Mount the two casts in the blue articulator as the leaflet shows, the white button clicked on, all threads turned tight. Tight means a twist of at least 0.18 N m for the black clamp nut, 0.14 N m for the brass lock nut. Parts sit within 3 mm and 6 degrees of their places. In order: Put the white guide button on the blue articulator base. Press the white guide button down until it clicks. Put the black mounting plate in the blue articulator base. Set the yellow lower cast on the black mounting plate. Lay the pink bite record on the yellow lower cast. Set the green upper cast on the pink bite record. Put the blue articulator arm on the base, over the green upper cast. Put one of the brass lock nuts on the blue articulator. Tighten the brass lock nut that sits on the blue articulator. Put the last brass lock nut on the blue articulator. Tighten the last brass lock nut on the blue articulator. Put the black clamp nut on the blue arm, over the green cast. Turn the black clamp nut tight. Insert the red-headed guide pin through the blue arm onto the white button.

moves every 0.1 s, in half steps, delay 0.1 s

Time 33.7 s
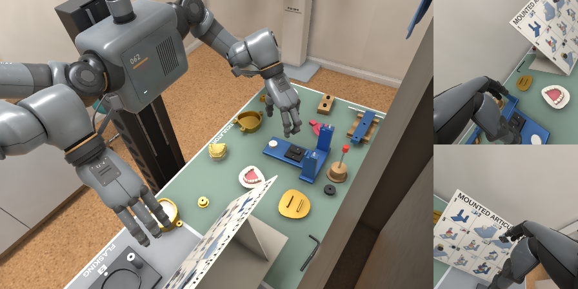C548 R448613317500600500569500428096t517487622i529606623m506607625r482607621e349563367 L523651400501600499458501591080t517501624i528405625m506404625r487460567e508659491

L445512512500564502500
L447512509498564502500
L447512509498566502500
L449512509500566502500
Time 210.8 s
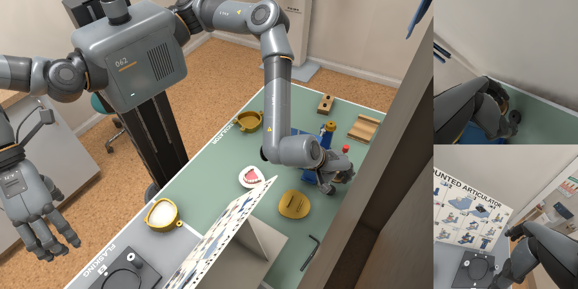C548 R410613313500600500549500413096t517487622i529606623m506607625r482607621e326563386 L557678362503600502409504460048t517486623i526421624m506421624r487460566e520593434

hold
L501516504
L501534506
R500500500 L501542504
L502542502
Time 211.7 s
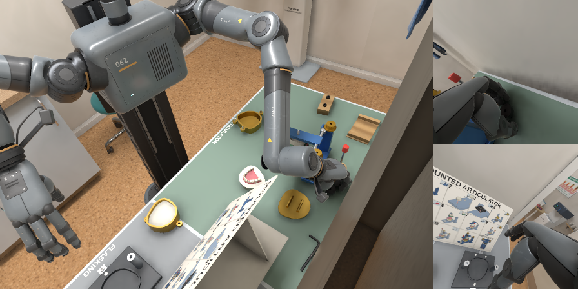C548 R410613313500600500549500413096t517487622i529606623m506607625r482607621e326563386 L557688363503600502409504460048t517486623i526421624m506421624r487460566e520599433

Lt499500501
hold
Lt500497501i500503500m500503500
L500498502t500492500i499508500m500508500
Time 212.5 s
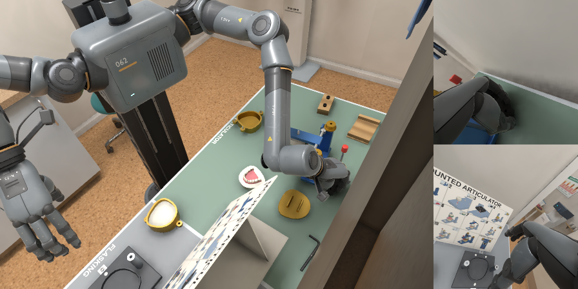C548 R410613313500600500549500413096t517487622i529606623m506607625r482607621e326563386 L557687363503600502409504460025t517475624i525433624m506433625r487460566e520599433

Lt501492497i500502499m500503498r500500497
L500498500t501489497i500504499m500505498
Lm500506498r500500497
Lt500490498i500505499m500507498r500500497
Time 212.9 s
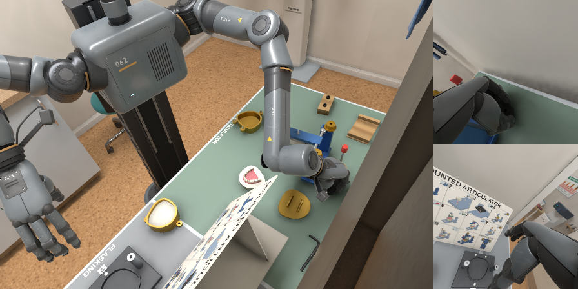C548 R410613313500600500549500413096t517487622i529606623m506607625r482607621e326563386 L557687363503600502409504460023t517472623i525433624m506432624r487460564e520599433

Lt500492498i500504499r500500497
L500496500t500494499i500503500m500505499r500500497
L500478500i500502500r500500497e500482502
L500454500e501462506
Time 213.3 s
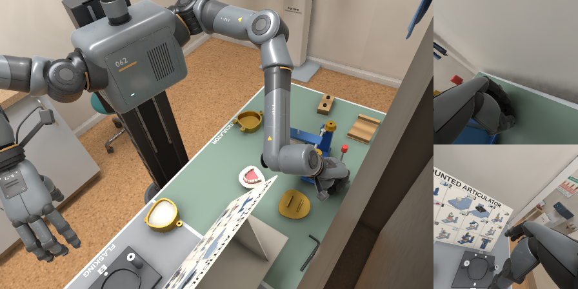C548 R410613313500600500549500413096t517487622i529606623m506607625r482607621e326563386 L557686363503600502409504460023t517473623i525434624m506432624r487460560e520598433

L500424500r500499498
L500398502t500492498i500503499m500506498r500499498
L500386500
L500386500t500491498i500504499m500507498r500499499e498442518
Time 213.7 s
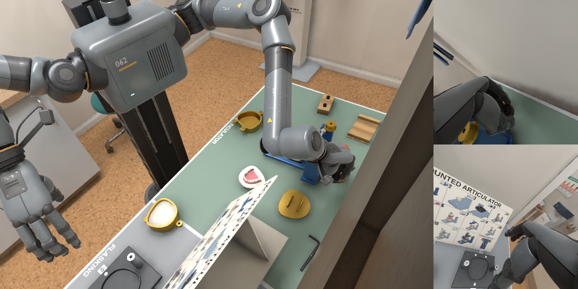C548 R410613313500600500549500413096t517487622i529606623m506607625r482607621e326563386 L557668363503600501409504460023t517473623i525434624m506433624r487459558e521588436

L498396500502496500500t501489498i500504499r500498499e492448515
L495412507502494500500t500491498e493458511
L487442524500492500500t501489498
L478466543500490500500t500492498i500503499m500506498
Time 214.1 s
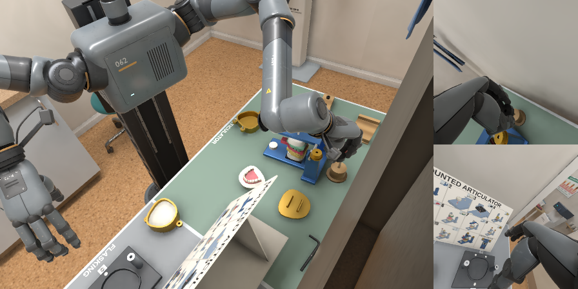C548 R410613312500600500549500413096t517487622i529606623m506607625r482607621e326563386 L556646364504600502410504457023t517473623i525434624m506433625r486457556e521577440

L465480569500486500500t500491498
L454484589500482500500t500490498m500507498e517462562
L447490600502480502500t501488497i500504499e513464567
L447498598502480502500e513474565
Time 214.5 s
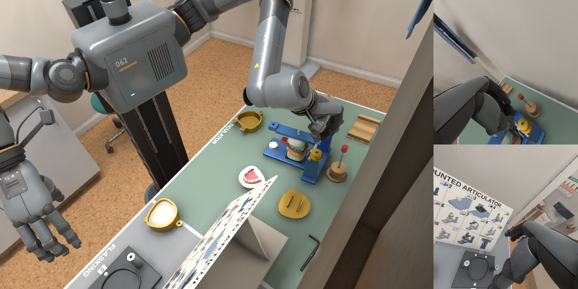C548 R410613313500600500549500413096t517487622i529606623m506607625r482607621e326563386 L548642380504600502415504447023t517473623i525434624m506433625r486457556e524569451

L454514581502484500500m500508497e513488549
L466532561502488500500e510498531
L482542533502492502500
L493542511t500490498m500507498
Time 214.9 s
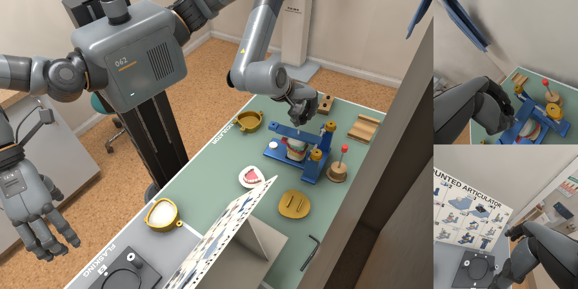C548 R410613313500600500549500413096t517487622i529606623m506607625r482607621e326563386 L539646396503600503421504438023t517473623i525434624m506433624r486457556e527566462

L498530502t500492498i500503500m500506498
L500514500
L500506500
hold
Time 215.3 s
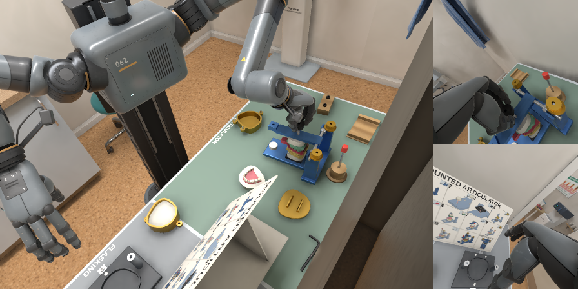C548 R410613312500600500549500413096t517487622i529606623m506607625r482607621e326563386 L538651397503600503422504438023t517473623i525434624m506433625r486457556e528568461

hold
hold
Le505510503
Le515528510
Le522542513
